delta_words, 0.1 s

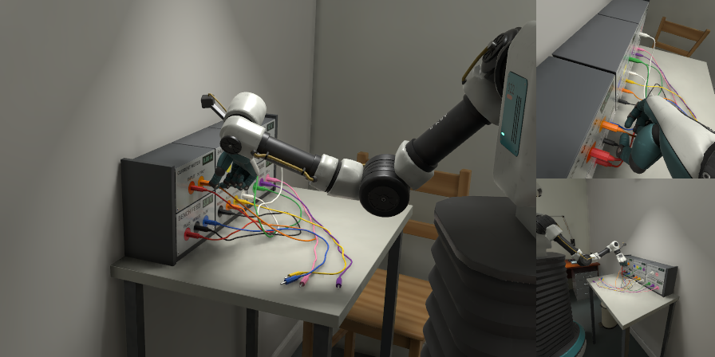R -101 482 1430, -49 87 -4, 42 28 86, 3, tips 17 34 106, 18 60 108, 7 44 73, -10 42 63, -21 38 58. Base. Camera 621, 1 30 95, 100 -2 0

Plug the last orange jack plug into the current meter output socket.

R right 3 up 7 ccw 1 open 4t500498500i500502500m500500500r500500502l501500500
